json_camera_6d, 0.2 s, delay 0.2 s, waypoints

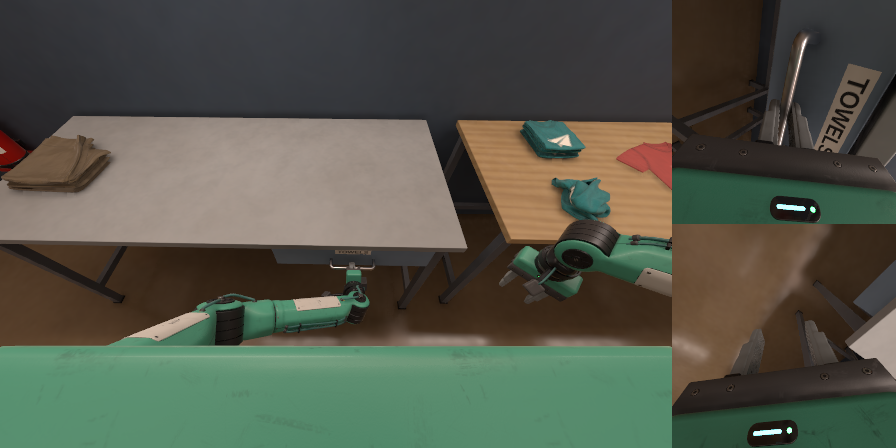R 439 159 611, 1 59 81, -71 -57 42, 50. L 59 163 937, 1 -41 91, 0 -91 -41, 12. Base. Head 0 54. Camera 1540, 0 -58 -81
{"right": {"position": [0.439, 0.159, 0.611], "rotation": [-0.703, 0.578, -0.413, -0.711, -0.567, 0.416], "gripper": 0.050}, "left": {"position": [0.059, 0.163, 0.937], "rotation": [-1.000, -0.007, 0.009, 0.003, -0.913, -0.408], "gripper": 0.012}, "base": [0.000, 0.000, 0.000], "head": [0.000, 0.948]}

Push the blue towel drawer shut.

{"right": {"position": [0.438, 0.159, 0.611], "rotation": [-0.703, 0.578, -0.413, -0.711, -0.567, 0.417], "gripper": 0.050}, "left": {"position": [0.060, 0.158, 0.941], "rotation": [-1.000, -0.007, 0.006, 0.004, -0.913, -0.408], "gripper": 0.000}, "base": [0.000, -0.001, 0.000], "head": [0.000, 0.948]}
